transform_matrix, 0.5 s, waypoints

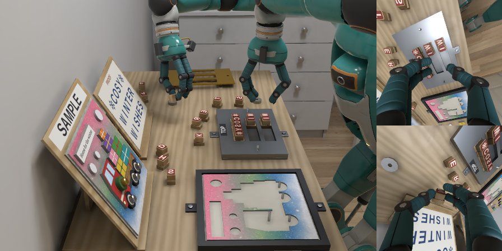R 586 -60 923, -7 40 -91, -53 76 38, 15, tips 0 -16 146, 12 15 146, -12 17 147. L 398 62 954, 0 -1 -100, -81 58 -1, 29, tips 0 24 145, 12 -22 147, -12 -22 147. Base. Camera 759 965 1408, -17 -86 -49, -98 20 -1
right matrix: -0.844 -0.532 -0.073 0.586 -0.512 0.758 0.403 -0.060 -0.159 0.377 -0.912 0.923; gripper: 0.015; thumb: 0.000 -0.016 0.146; index: 0.012 0.015 0.146; middle: -0.012 0.017 0.147
left matrix: -0.582 -0.813 0.003 0.398 -0.813 0.582 -0.015 0.062 0.010 -0.011 -1.000 0.954; gripper: 0.029; thumb: 0.000 0.024 0.145; index: 0.012 -0.022 0.147; middle: -0.012 -0.022 0.147
base: 0.000 0.000 0.000

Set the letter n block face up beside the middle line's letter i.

right matrix: -0.994 -0.018 -0.110 0.586 -0.081 0.796 0.600 -0.062 0.077 0.605 -0.793 0.924; gripper: 0.013; thumb: 0.000 -0.015 0.146; index: 0.012 0.016 0.146; middle: -0.012 0.015 0.146
left matrix: -0.582 -0.813 0.003 0.398 -0.813 0.582 -0.014 0.062 0.010 -0.011 -1.000 0.954; thumb: 0.000 0.024 0.146; middle: -0.012 -0.022 0.146
